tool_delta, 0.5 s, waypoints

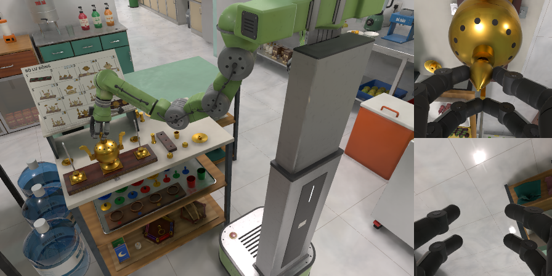R 487 667 1460, -3 97 24, -99 0 -13, 45, tips 18 -31 147, 18 31 147, -18 30 147, -18 -31 147. L -482 691 932, -34 93 -14, 52 6 -85, 19, tips 18 15 147, 18 -20 147, -18 -5 143, -18 5 143. Base. Camera 901, -2 61 79, 100 3 0

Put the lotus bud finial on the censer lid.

R500500500500500500501t500500500i500500500m500500500r500500500 L501500505500500500485t500481492i500529487m500513493r500486493 B500500500
